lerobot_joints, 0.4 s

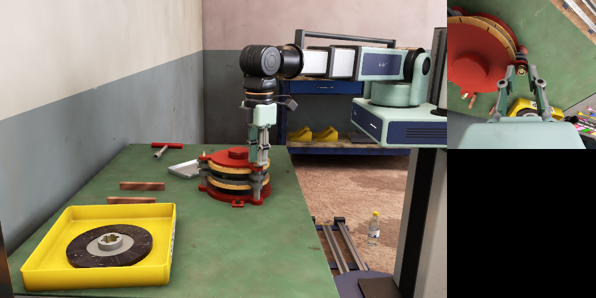R joints -43 94 88 88 0 -94 -171, 514 433 118, 0 0 -100, -56 83 0, 24. Torso joints 665. Base. Camera 545 1320 401, 6 -96 -28, -100 -6 0
{"j1.pos": -43.0, "j2.pos": 93.6, "j3.pos": 88.1, "j4.pos": 88.1, "j5.pos": 0.2, "j6.pos": -93.6, "j7.pos": -170.8, "grip.pos": 25, "t1.pos": 665.2, "forward.pos": 0.0, "left.pos": 0.0, "turn_left.pos": 0.0}

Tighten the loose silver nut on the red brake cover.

{"j1.pos": -43.0, "j2.pos": 93.6, "j3.pos": 88.4, "j4.pos": 88.4, "j5.pos": 0.2, "j6.pos": -93.6, "j7.pos": -170.8, "grip.pos": 0, "t1.pos": 665.2, "forward.pos": 0.0, "left.pos": 0.1, "turn_left.pos": 0.0}
